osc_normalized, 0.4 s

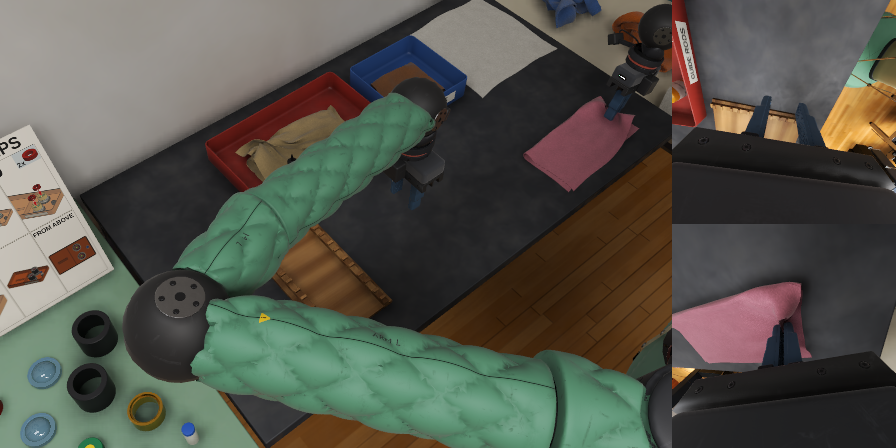R 577 -457 20, 0 26 -97, 0 -97 -26, 3. L 617 123 153, 0 0 -100, -100 0 0, 36. Base. Camera 106 683 1091, 46 -37 -81, -62 -78 0

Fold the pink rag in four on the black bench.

[0.000, -0.015, 0.019, 0.000, 0.000, 0.000, 0.53, 0.000, 0.000, 0.000, 0.000, 0.000, 0.000, 0.35, 0.000, 0.000, 0.000]
